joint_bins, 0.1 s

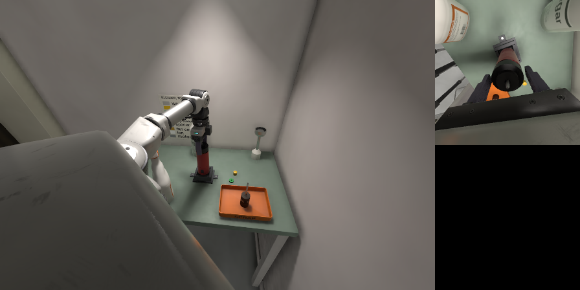R joints -96 112 94 74 69 93 -101, 557 504 1086, -1 0 -100, 84 55 -1, 72. Torso joints 670. Base. Head 46 35. Camera 231 63 1479, 57 59 -57, 72 -69 0

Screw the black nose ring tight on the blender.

128 129 129 129 127 126 87 167 128 128 128 128 128 128
